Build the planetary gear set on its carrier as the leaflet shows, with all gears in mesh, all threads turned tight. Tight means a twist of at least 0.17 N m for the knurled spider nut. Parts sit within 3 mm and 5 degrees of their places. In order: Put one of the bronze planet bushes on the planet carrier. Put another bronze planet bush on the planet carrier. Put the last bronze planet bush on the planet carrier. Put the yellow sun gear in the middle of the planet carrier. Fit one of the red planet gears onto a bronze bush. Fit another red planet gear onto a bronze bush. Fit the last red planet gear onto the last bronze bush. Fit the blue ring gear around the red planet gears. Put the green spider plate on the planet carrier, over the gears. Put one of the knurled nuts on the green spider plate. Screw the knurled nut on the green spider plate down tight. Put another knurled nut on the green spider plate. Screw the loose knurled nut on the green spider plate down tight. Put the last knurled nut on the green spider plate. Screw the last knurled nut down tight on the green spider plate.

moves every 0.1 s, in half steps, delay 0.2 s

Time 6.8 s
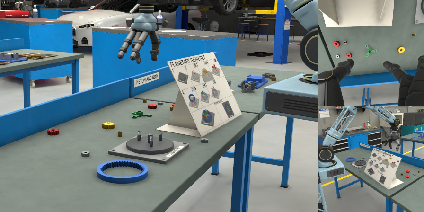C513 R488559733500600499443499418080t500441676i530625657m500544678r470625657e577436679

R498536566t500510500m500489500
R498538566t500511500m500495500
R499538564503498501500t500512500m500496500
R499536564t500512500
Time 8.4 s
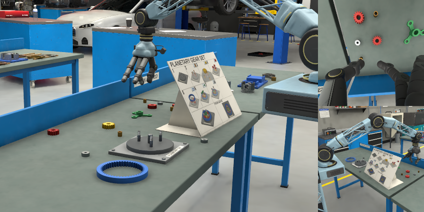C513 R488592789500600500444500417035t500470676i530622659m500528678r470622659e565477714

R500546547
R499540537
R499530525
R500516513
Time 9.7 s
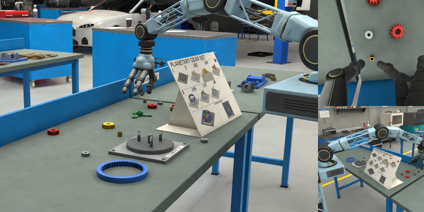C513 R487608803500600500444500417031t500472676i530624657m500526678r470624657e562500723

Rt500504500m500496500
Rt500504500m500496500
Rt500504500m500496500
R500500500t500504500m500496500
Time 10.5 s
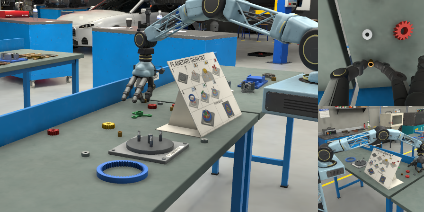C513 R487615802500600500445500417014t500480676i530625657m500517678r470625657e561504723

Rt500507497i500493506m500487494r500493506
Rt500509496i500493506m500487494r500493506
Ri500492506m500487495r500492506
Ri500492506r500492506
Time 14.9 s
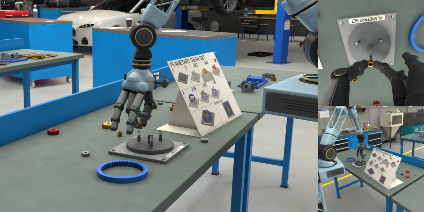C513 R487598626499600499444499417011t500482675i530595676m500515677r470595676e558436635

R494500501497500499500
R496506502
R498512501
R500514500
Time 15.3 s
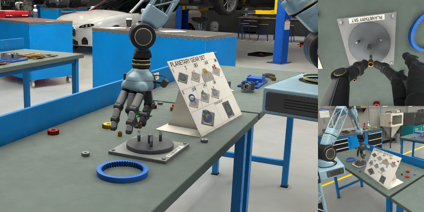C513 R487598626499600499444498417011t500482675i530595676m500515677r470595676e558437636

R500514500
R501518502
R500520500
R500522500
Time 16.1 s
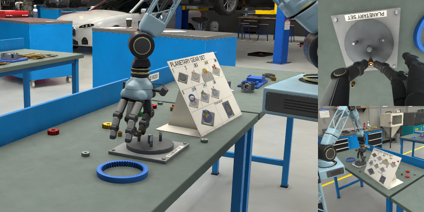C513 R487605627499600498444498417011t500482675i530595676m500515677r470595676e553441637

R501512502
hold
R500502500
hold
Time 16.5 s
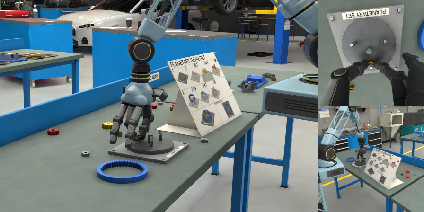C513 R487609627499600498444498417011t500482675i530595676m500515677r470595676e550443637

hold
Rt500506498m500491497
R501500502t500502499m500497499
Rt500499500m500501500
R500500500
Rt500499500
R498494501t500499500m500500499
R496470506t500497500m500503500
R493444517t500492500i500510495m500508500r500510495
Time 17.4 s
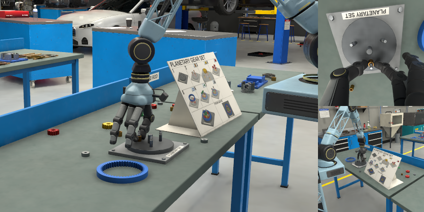C513 R487609627499600498444498417014t500480675i530595676m500517677r470595676e551443637

R481436541t500491501i500519489m500510501r500519489
R465446567i500520488r500520488
R454472585502502499500i500518488r500518488
R451494593i500511492r500511492
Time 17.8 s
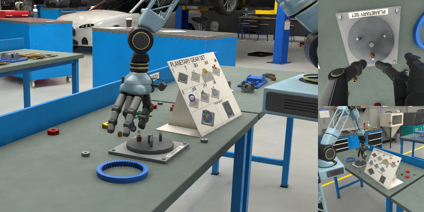C513 R485599631499600498444498417026t500474675i530604672m500524678r470604672e556438639

R452516590502502499500t500498500i500508494r500508494
R454530586502504499500
R465540567i500503497r500503497
R475538544i500501499r500501499e470534516
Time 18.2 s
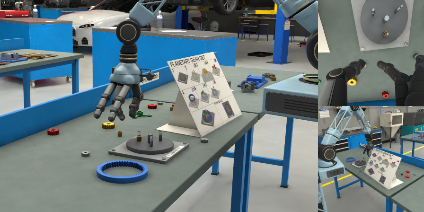C513 R474597650500600499443499418034t500471676i530622660m500528678r470622660e553442649

R489524522
R496508506
hold
hold
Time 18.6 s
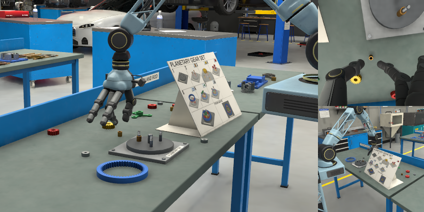C513 R469604660500600499442499418035t500470676i530625657m500528678r470625657e547450654

R500522500502500499500t500502500m500498500
R499544498t500505500m500495500
R499554498
R500546500t500505500m500495500
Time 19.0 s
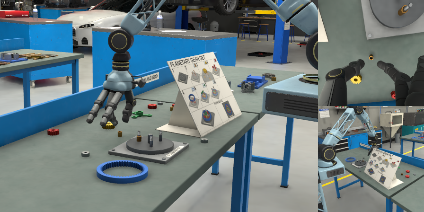C513 R469606661500600500442500418034t500470676i530625657m500528678r470625657e546451653

R500526500t500505500m500495500
Rt500505500m500495500
Rt500505500m500495500
Rt500505500m500495500
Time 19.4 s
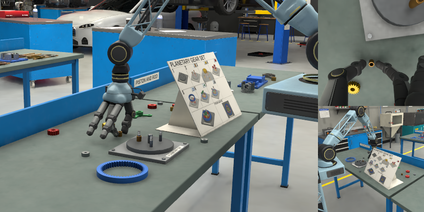C513 R469615661501600500442500418023t500475676i530625657m500521678r470625657e541456654

Rt500505500m500495500
Rt500502500m500495500
Rt500503499i500499501m500495498r500499501
Rt500506497i500494505m500490495r500494505
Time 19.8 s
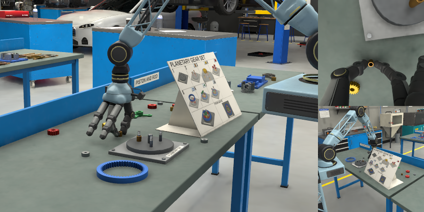C513 R468615661500600500442500418013t500480676i530625657m500517678r470625657e541456654

Rt500509496i500493506m500485493r500493506
Ri500493506m500486494r500493506
Rt500509497i500492506r500492506
Ri500492506r500492506
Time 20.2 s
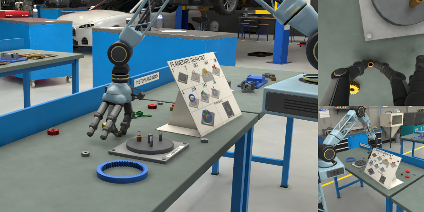C513 R469615661500600500442500418011t500481676i530620661m500515678r470620661e541456654

R500494500i500492506r500492506
R500472500i500492505r500492505
R503444496i500493505r500493505
R511422483
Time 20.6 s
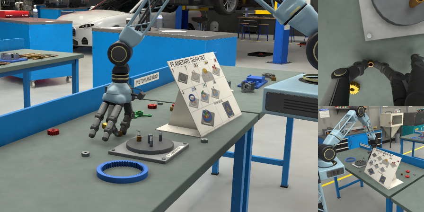C513 R468615661500600500442500418010t500482675i530612668m500515678r470612668e542456654

R523414466i500496502r500496502
R537436441i500502499r500502499
R547462422498502501500
R553486410i500499500r500499500
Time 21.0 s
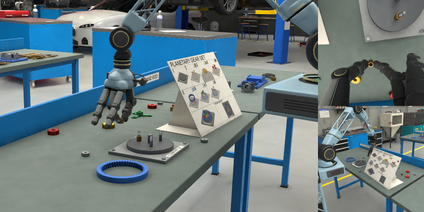C513 R471600657500600500442500418010t500482676i530604673m500515678r470604673e550446651

R554496409i500499500r500499500
R556500408
R553500407498500501500i500496502r500496502
R554502409
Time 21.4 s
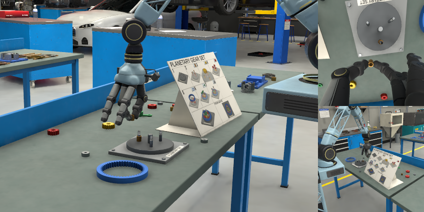C513 R482595639499600500442499419010t500482676i530604672m500515678r470604672e557437641

R554506412
R544514428i500496502r500496502
R530518449
R515512477
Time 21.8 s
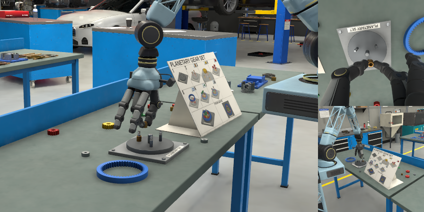C513 R493596619498600499442498419010t500482676i530601674m500515678r470601674e562433631

R505504493i500498501r500498501
hold
hold
R498502501498500501500
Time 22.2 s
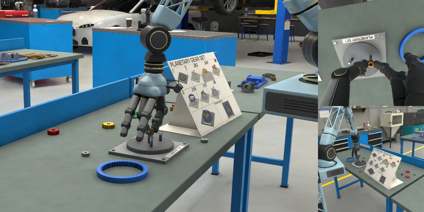C513 R497598612498600499442499419010t500482676i530598675m500515678r470598675e562433627

R498506501
R501510502
R502514499
R502518499
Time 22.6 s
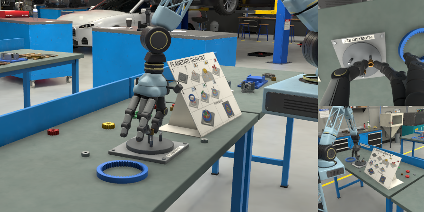C513 R497599612498600499442498419010t500482676i530597676m500515678r470597676e561433628

R501520502
R501522502
R501522502
R500522500
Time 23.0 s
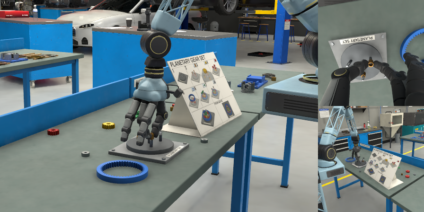C513 R497603612498600499442498419010t500482676i530597676m500515678r470597676e559435627

R500520500
R500516500
R501512502
hold
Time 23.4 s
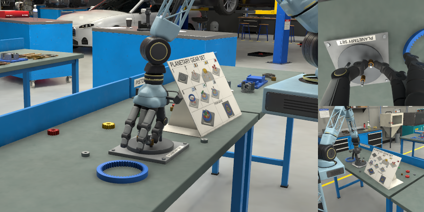C513 R497608612498600499442498419010t500482676i530597676m500515678r470597676e555438627

R500502500
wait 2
Rt500504499m500493498
R500500500t500499500m500499500
Rm500501500
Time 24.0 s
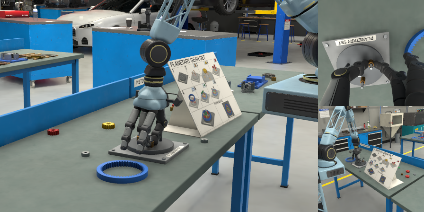C513 R497609612498600499442498419010t500482675i530597676m500515678r470597676e554439627

Rt500499500
Rt500499500m500501500
R501494502t500498500
R500470509t500494500i500502499m500505500r500502499e521482502
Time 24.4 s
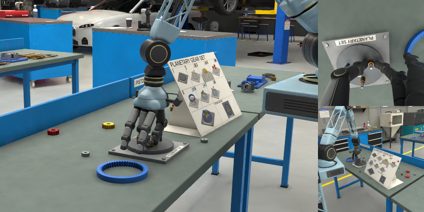C513 R497609612498600499442498419013t500481676i530597676m500517678r470597676e554439627

R497444520t500491500i500514492m500509499r500514492e539468511
R489436548500504500500t500491500i500517490m500511499r500517490
R483448576500508500500i500516490m500507500r500516490
R477470595499512498500i500513490r500513490
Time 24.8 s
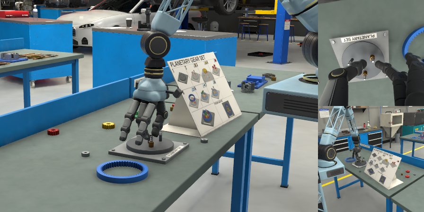C513 R497601615498600499442498419026t500474676i530605672m500523678r470605672e559435628

R476488602499512498500i500509492r500509492
R477498604500512500500i500505496r500505496
R477500604502512499500i500509492r500509492
R476500602502514499500
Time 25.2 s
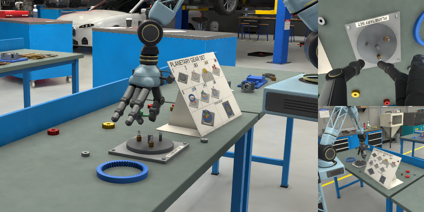C513 R492595636498600498435497424035t500470676i530617663m500528678r470617663e563433638

R476500602500514500500i500505496r500505496
R477500604500512500500
R477500604503512501500
R478502601503512501500
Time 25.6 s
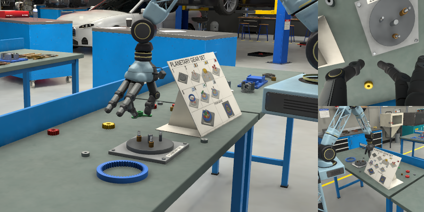C513 R487595658499600498428498431035t500470676i530624657m500528678r470624657e561436649

R480500600500512500500
R487500606500512500500
R496500606502512499500
R510500603502512499500
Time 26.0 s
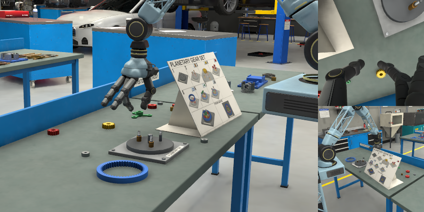C513 R483595680499600499422498438035t500470676i530625657m500528678r470625657e559440659

R521500602501512502500e508508538
R533498600501512502500
R544500594502512499500
R549500594502514499500
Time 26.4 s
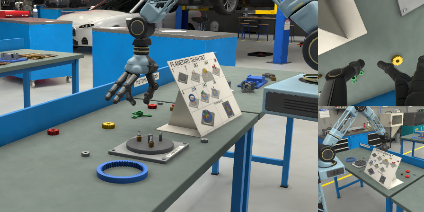C513 R486595703499600499417498445035t500470676i530625657m500528678r470625657e560443669

R550500593500514500500
R550500593500512500500
R550500593502512499500
R550500593502512499500
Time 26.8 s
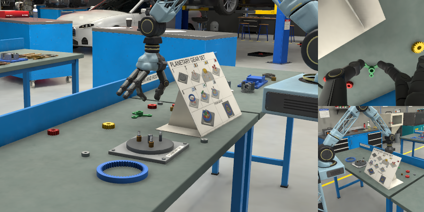C513 R496595723499600499411499454035t500470676i530625657m500528678r470625657e565444678

R549500592500512500500
R549502592500512500500
R549510592500512500500
R546522589502512499500
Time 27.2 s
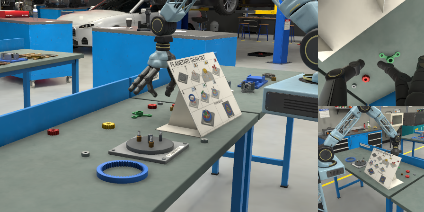C513 R507596743499600499408499462035t500470676i530625657m500528678r470625657e570446687

R544534581502512499500
R533536560500510500500
R522532538500506500500
R509520518
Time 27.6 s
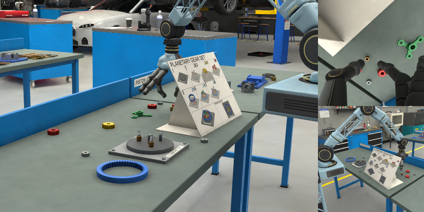C513 R517601761500600499405500470035t500470676i530625657m500528678r470625657e573451697

hold
hold
hold
R498522496502500499500t500501500m500499500
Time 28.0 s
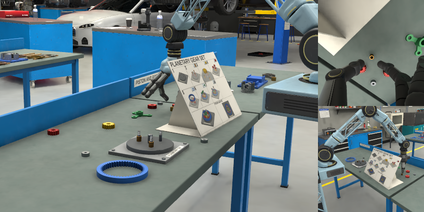C513 R519605765500600499404500472035t500470676i530625657m500528678r470625657e574455702

R497544495t500505500m500495500
R497552495
R499544498m500495500
R500526500t500504500m500495500
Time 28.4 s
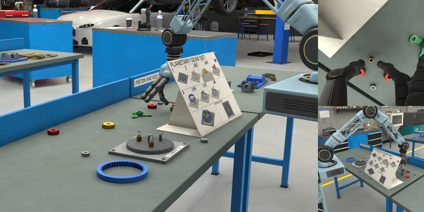C513 R518611764500600500404500472031t500472676i530625657m500526678r470625657e572457703

Rt500504500m500495500
Rt500504500m500495500
Rt500504500m500495500
Rt500504500m500495500
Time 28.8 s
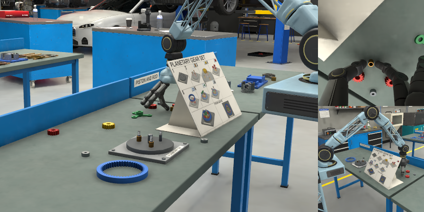C513 R518615764500600500404500472020t500477676i530625657m500520678r470625657e570461704

Rt500504500m500495500
Rt500499500m500499500
Rt500503499i500498501m500495498r500498501
Rt500506497i500495505m500489495r500495505
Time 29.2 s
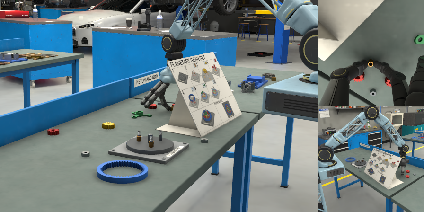C513 R518615764500600500404500472013t500480676i530625657m500516679r470625657e570461704

Rt500510496i500493506m500486494r500493506
Ri500492506r500492506
Ri500492506r500492506
R501496497i500492506r500492506
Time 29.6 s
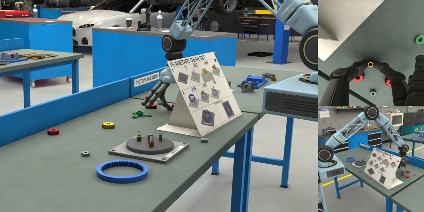C513 R518615764500600500404500472011t500481675i530619662m500515677r470619662e570461704

R499470498i500492505r500492505e500482482
R496442493i500492505r500492505e508466471
R488422477i500492505r500492505
R479420459i500492505r500492505
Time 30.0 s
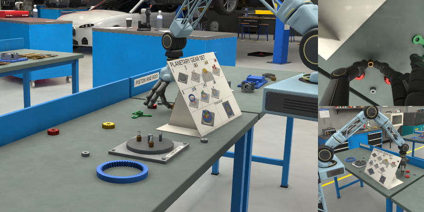C513 R518611764500600500404500472011t500481675i530609669m500515677r470609669e570459703

R465438437500502500500i500492505r500492505
R456462419
R452484410499504498500
R451496408500508500500
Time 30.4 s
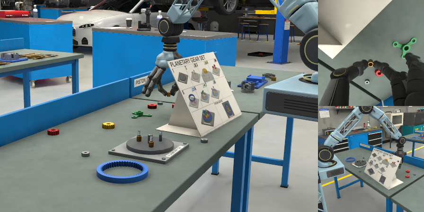C513 R512597753499600501404500472011t500481675i530600675m500515677r470600675e572449693

R451502408500508500500i500500499r500500499
R451500408500508500500
R451498408500508500500
R450500407499508503500i500497501r500497501
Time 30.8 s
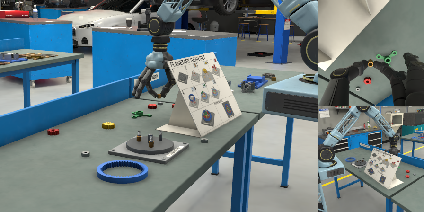C513 R502595733500600501403500477011t500481675i530597675m500515677r470597675e567445682

R451500406499508503500
R456500406500508500500
R463500402500508500500
R474500401501508502500
